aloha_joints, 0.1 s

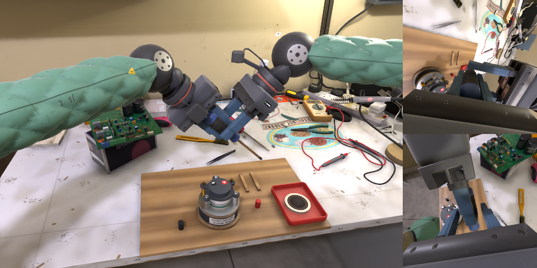R joints 109 64 -102 112 117 -53 -27, 753 -244 936, 23 62 -75, 93 -36 -2, 50. L joints 99 16 -94 87 -48 57 39, 752 -244 933, -26 -66 -71, -26 -66 71, 29. Torso joints 452. Camera 342 65 1261, 71 -43 -56, -52 -86 1
[1.736, 0.277, -1.633, 1.513, -0.839, 0.995, 0.680, 0.26, 1.895, 1.114, -1.777, 1.954, 2.042, -0.933, -0.468, 0.45, 0.452]

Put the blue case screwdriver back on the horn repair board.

[1.735, 0.277, -1.632, 1.513, -0.838, 0.995, 0.679, 0.00, 1.894, 1.113, -1.776, 1.952, 2.044, -0.934, -0.469, 0.09, 0.452]
